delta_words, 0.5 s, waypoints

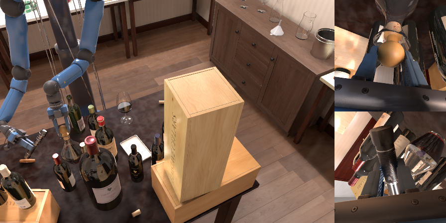R -720 1266 928, 86 28 -44, 10 75 66, 27. L -533 1149 961, 14 89 -44, 95 0 31, 44. Base. Camera 2188, 1 73 69, 100 -1 0

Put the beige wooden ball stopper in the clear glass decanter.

R up 1 tipaway 0 close 27 L down 14 away 1 tipaway 0 close 10 B500500500
